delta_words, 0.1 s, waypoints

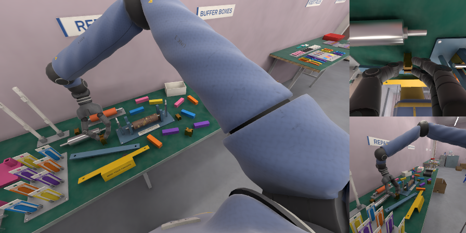R -384 557 414, 25 87 -43, 89 -3 45, 16, tips 0 -19 176, 15 18 177, -15 20 178. Base. Camera 1370, 0 71 71, 100 0 0

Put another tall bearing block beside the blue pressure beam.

R down 1 ccw 1 close 15t500516493i500488495m500487495 B500500500
